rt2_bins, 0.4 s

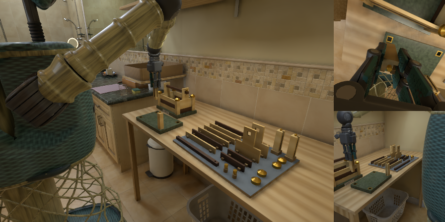R 562 294 214, -1 0 -100, 35 -94 0, 23. Base. Camera 283 -859 491, 27 89 -36, 95 -30 -3

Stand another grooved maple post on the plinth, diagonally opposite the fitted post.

0 128 128 76 128 127 128 255 128 128 128
